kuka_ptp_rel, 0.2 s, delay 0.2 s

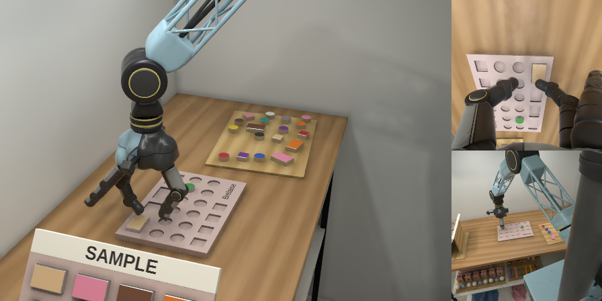R joints -12 52 1 85 -1 44 28, 801 174 57, -2 0 -100, 97 -24 -2, 33, tips 0 -29 175, 30 119 162, 0 27 177, -30 121 161. Torso joints 533. Camera 584 1146 694, 7 -89 -46, -100 -9 3

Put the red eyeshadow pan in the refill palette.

PTP_REL {A1 3.33, A2 -2.21, A3 -0.86, A4 4.62, A5 0.80, A6 -2.28, A7 -0.88}
GRIP(34.0)
SET_thumb({thumb_x 0.0, thumb_y -1.1, thumb_z 0.0})
SET_index({index_x 0.0, index_y -0.4, index_z 1.3})
SET_middle({middle_x 0.0, middle_y 1.5, middle_z 1.2})
